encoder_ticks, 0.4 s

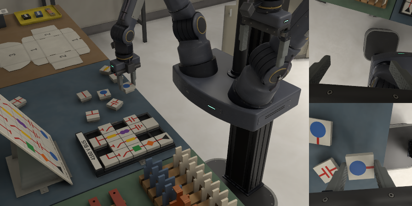R joints -17 23 -23 124 -20 35 103, 361 -234 63, 0 0 -100, -100 3 0, 47. L joints -16 -14 -8 91 -23 105 3, 281 321 395, 0 0 -100, 0 -100 0, 110. Torso joints 586. Base. Camera 1010 849 850, -48 -66 -57, -80 60 -4
1850,2309,1782,3459,1824,2444,3225,47,1867,1885,1959,3082,1791,3246,2079,110,586,0,0,2048

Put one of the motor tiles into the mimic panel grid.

1837,2321,1896,3430,1790,2497,2983,37,1867,1885,1959,3082,1791,3245,2079,110,586,0,0,2048
